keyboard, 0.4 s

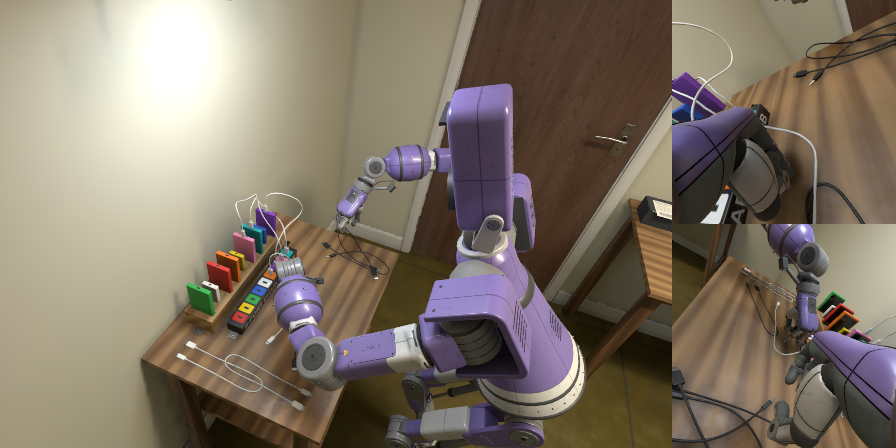R 118 929 1027, -3 100 -2, -68 -3 -74, 13, tips 17 27 106, 17 67 108, 6 44 74, -10 40 66. L -43 1031 853, 0 100 3, 4 3 -100, 0, tips 21 -44 80, 17 -48 125, 6 -44 75, -10 -40 66. Base. Camera 1049, 5 66 75, 100 -8 0

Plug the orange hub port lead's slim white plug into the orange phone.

R> x1 L> d36 f4 w11
